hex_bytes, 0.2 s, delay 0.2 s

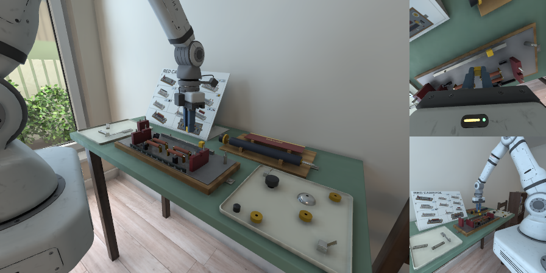R -45 206 594, 0 100 -1, 56 -1 -83, 15. Base. Camera 307, 1 37 93, 100 -4 0

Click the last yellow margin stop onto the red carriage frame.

7F862187480880269DFFA800800800
